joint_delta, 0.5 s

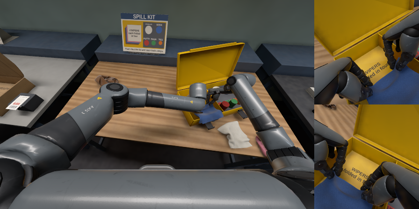R joints 13 48 -8 96 66 -83 1, 526 -345 98, -38 16 -91, 88 35 -31, 2, tips 15 41 123, 24 54 126, 6 64 122, -14 43 57. L joints 73 4 -86 76 49 -66 112, 497 -250 99, -25 -32 -91, -95 -12 30, 0, tips 16 -38 124, 24 -53 126, 6 -53 122, -14 -42 56. Torso joints 716. Base. Head 0 55. Camera 122 0 660, 57 0 -82, 0 -100 0

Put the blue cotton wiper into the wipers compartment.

R506492492483491518490498t504516494i499484494m500500500r500499500 L494496491482487515497500t503483494i499513495m500501500r500500500 B500500500
